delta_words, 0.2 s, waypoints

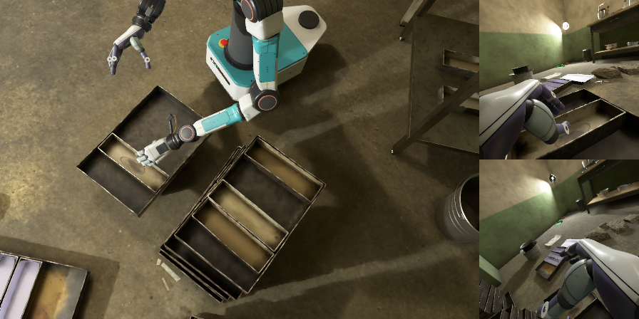R -239 1183 760, 21 43 -88, -98 4 -21, 93, tips 15 -10 122, 21 103 119, 4 105 123, -13 105 119, -28 101 98. L -230 1542 607, -59 80 12, 61 35 71, 23, tips 15 -29 122, 21 -67 123, 4 -67 123, -13 -67 120, -28 -71 108. Camera 1773, 9 93 36, 100 -10 0

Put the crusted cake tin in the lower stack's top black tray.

R left 1 L left 15 down 17 away 18 tipaway 2 cw 4 tipright 2 open 1t500500500m500500500r500501500l500500500
